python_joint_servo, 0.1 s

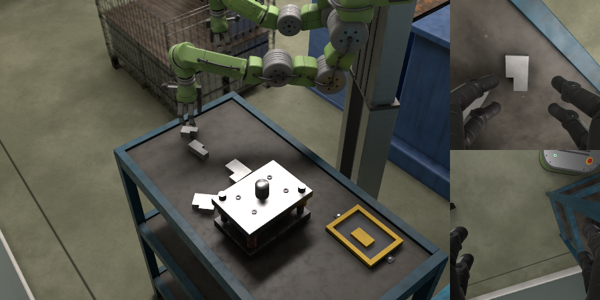R joints 16 -28 93 54 104 165 -11, 444 -300 1051, 0 0 -100, -17 99 0, 126, tips 18 -74 147, 18 74 147, -18 74 147, -18 -74 147. L joints -9 13 74 20 129 136 -151, 586 118 1040, -1 0 -100, -32 -95 0, 59, tips 18 38 147, 18 -37 147, -18 -37 147, -18 37 147. Torso joints 791. Base. Camera 543 1491 2152, -4 -73 -69, -99 10 -5
right.servo_j([0.273, -0.486, 1.616, 0.939, 1.824, 2.880, -0.186])
right.gripper.move(0.126)
right.move_thumb(0.018, -0.074, 0.147)
right.move_index(0.018, 0.074, 0.147)
right.move_middle(-0.018, 0.074, 0.147)
right.move_ring(-0.018, -0.074, 0.147)
left.servo_j([-0.155, 0.230, 1.285, 0.346, 2.252, 2.371, -2.632])
left.gripper.move(0.059)
left.move_thumb(0.018, 0.038, 0.147)
left.move_index(0.018, -0.037, 0.147)
left.move_middle(-0.018, -0.037, 0.147)
left.move_ring(-0.018, 0.037, 0.147)
torso.move(0.791)
base.move(0.000, 0.000, 0.000)

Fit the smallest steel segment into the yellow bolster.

right.servo_j([0.275, -0.491, 1.620, 0.940, 1.823, 2.881, -0.188])
left.servo_j([-0.138, 0.281, 1.217, 0.346, 2.278, 2.331, -2.622])
left.move_index(0.018, -0.038, 0.147)
left.move_middle(-0.018, -0.038, 0.147)
left.move_ring(-0.018, 0.038, 0.147)
